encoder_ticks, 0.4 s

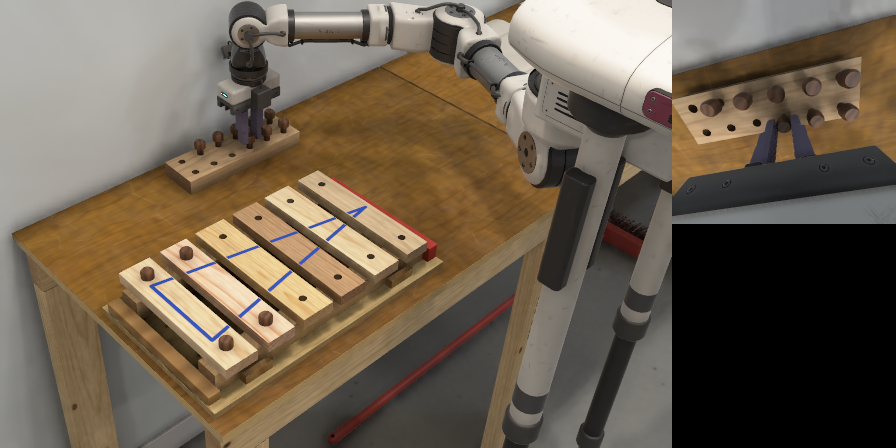R joints 31 90 -89 83 -90 90 -128, 817 110 59, 1 1 -100, 0 -100 -1, 20. Torso joints 615. Base. Camera -292 1008 994, 54 -56 -63, -69 -72 4
2398,3076,1031,2991,1027,3074,594,20,615,0,0,2048

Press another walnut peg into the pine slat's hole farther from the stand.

2397,3090,1041,2990,1039,3087,594,0,615,0,0,2048
